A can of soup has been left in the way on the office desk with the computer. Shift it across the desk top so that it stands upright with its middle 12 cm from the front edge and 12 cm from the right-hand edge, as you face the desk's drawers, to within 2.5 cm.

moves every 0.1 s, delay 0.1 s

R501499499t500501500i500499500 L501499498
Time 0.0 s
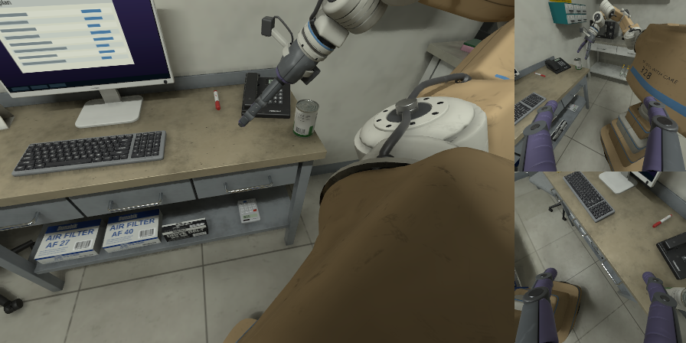C547 R501571362446581523541502591126t500426646i500574647e591521333 L409539261576539551558494419126t500575646i500426647e390520175

R504501501500502500500t500512500i500488500
R508504505501504501500
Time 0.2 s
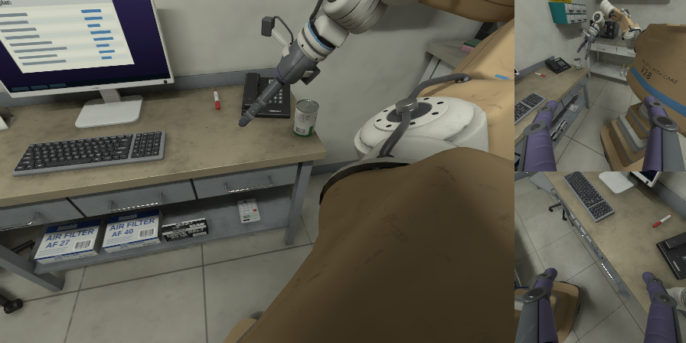C547 R502571363446581523542502591124t500429647i500570647e592521333 L409539260576539551558494419126t500575646i500426647e390520175

R513507511502507501500t500507501i500496501
R518510515503510501500t500513502i500479503
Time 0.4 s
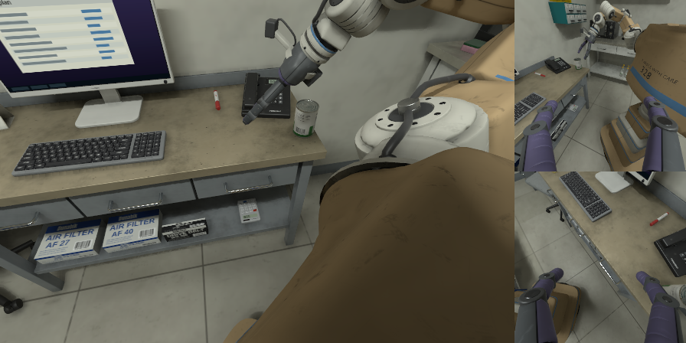C547 R504573365447580526546502589110t500437647i500563647e593521330 L409539260576539551558494419126t500575646i500426647e390520175

R523513518503513502500t500500499i500498499
R527515519504515502500i500501498
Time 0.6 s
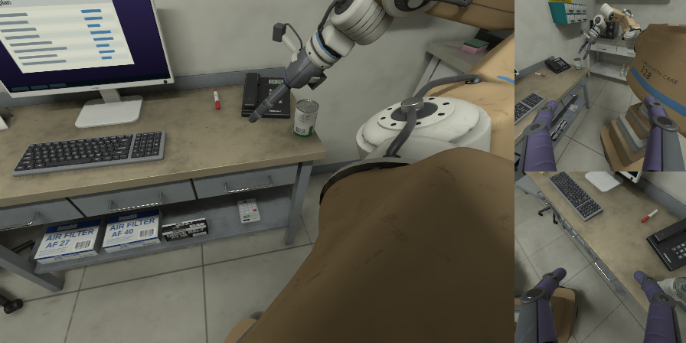C547 R508576369448579533554501584093t500443648i500553649e596522327 L409539260576539551558494419126t500575646i500426647e390520175

R528515521504517502500t500501499i500497499
R527514520505518502500t500499500i500504499
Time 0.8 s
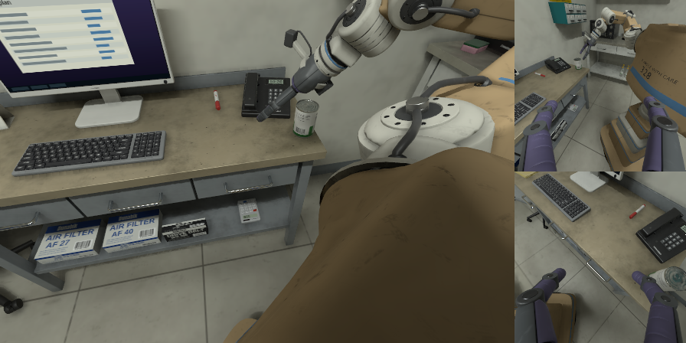C547 R514579374451577541564499577102t500439646i500558647e598523324 L409539260576539551558494419126t500575646i500426647e389520175

R526514520505519502500t500499500
R526514519505519502500
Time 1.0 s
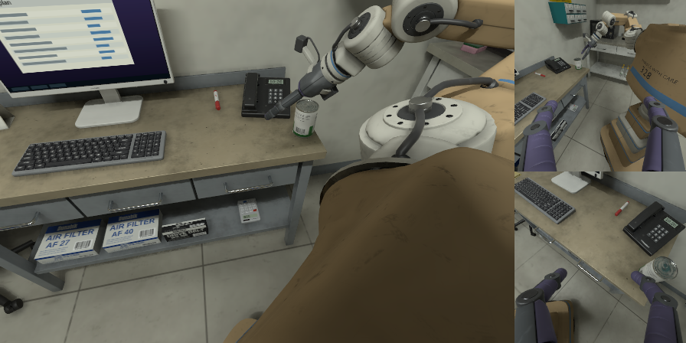C547 R520582379456575549573498568103t500439646i500559647e600524321 L409539260576539551558493419126t500575646i500426647e389520175

R526514520504519503500
R526514520505519503500
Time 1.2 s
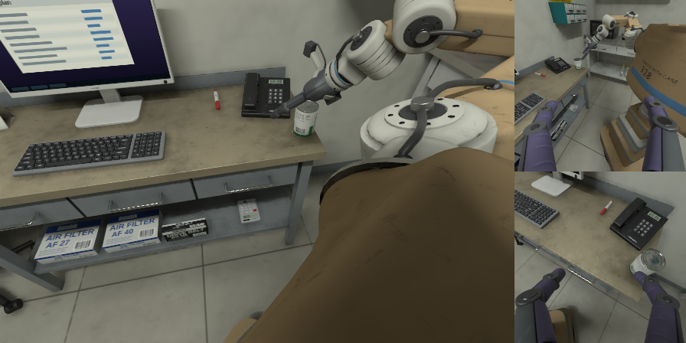C547 R525586383462573557582498558106t500438646i500561647e601525320 L409539261576539551558494419126t500575646i500426647e389520175

R525515521505519502500
R524516521505519502500
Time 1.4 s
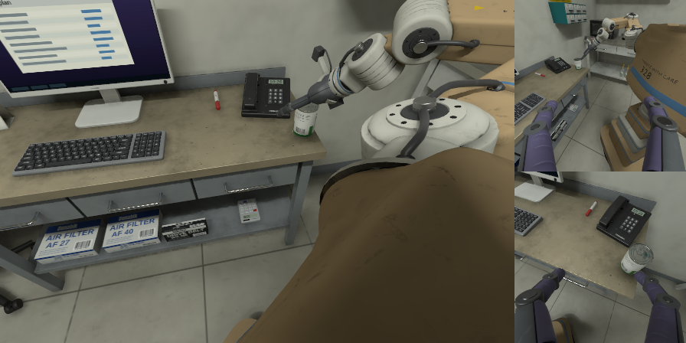C547 R531589388469570564589498546106t500438646i500561647e601526320 L409539261576540551558494419126t500575646i500426647e389520175

R522517522504518502500
R522518523504517502500e496513512
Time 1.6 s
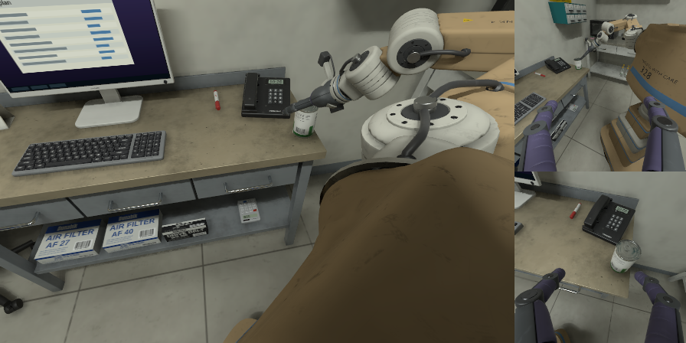C547 R535593393476568569594498534106t500438646i500561647e601528322 L409539261576540551558494419126t500575646i500426647e389520175

R519519524504516502500
R515518522504514502500
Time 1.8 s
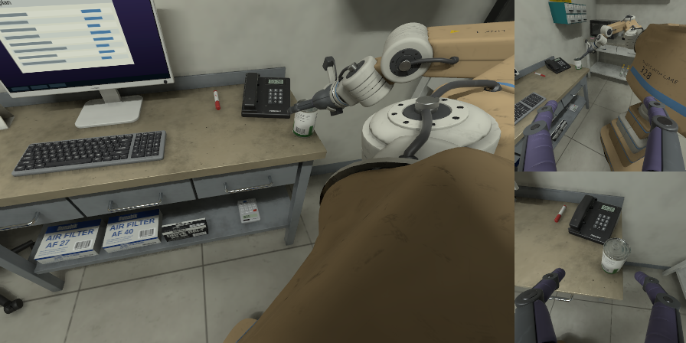C547 R540597398483566573597499523106t500438646i500561647e600531324 L409539260576540551558493419126t500575646i500426647e389520175

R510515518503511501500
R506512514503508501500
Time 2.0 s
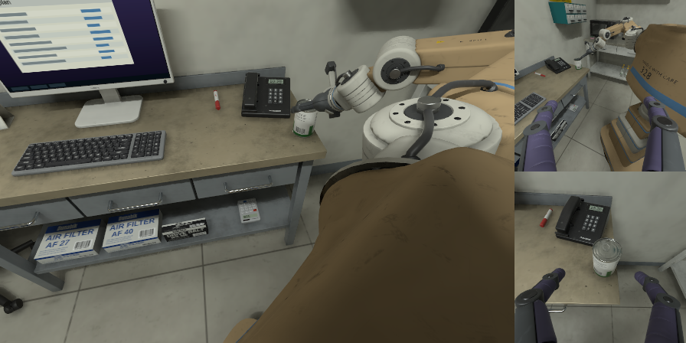C547 R542601403489564576599500515106t500438646i500561647e598532327 L409538260576540551558494419126t500575646i500426647e389520175

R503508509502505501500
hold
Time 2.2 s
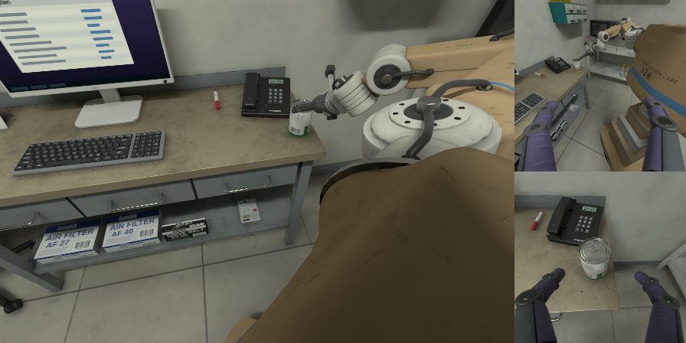C547 R543603405492563577599500511106t500438646i500561647e597533329 L409539260576540551558493419126t500575646i500426647e390520175

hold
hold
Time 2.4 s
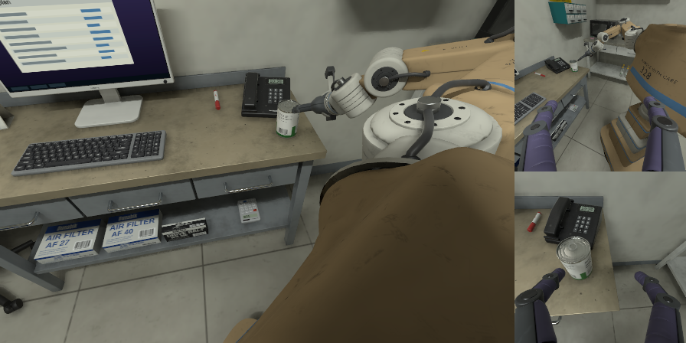C547 R543603405492563577599500510106t500438646i500561647e597533329 L409538260576540551558494419126t500575646i500426647e389520175

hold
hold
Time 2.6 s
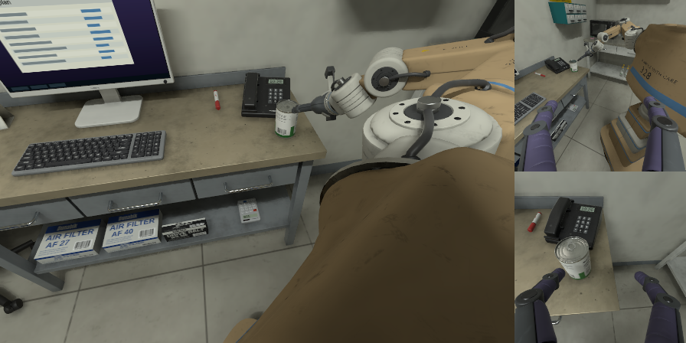C547 R543603405492563577599500510106t500438646i500561647e597533329 L409539260576539551558494419126t500575646i500426647e389520175

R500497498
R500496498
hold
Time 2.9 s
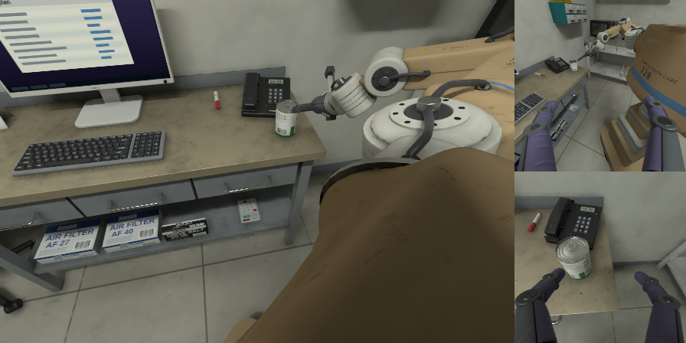C547 R543602405492563577599500511106t500438646i500561647e597533329 L409539260576539551558493419126t500575646i500426647e389520175

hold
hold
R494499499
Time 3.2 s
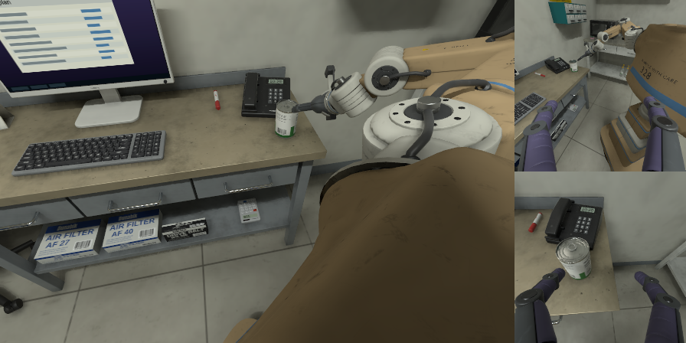C547 R543602405492563577599500511106t500438646i500561647e597533329 L409539260576539551558494419126t500575646i500426647e389520175

R487499499501500500500
R478499500502500500500
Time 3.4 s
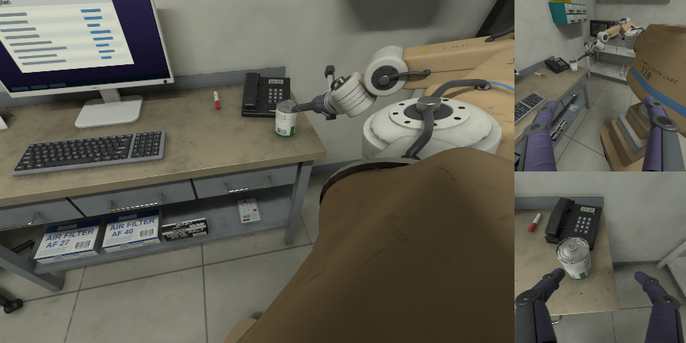C547 R541603405492563577599500511106t500438646i500561647e595534331 L409538260576540551558494419126t500575646i500426647e389520175

R472501501503500500500
R471507506504500500500
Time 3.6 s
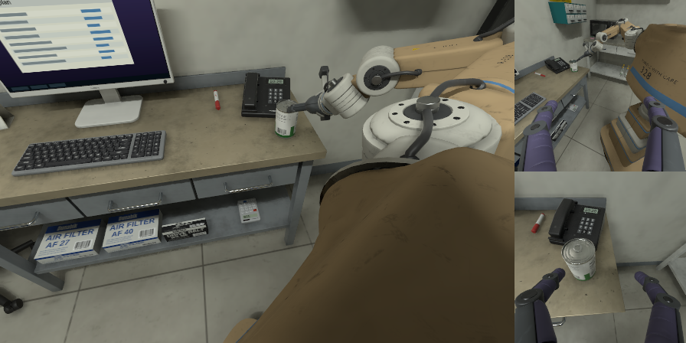C547 R536603405492562578599500511106t500438646i500561647e592535336 L409539260576540551558494419126t500575646i500426647e389520175

R473513511504501500500t500507500i500495500
R481518516t500514500i500489500
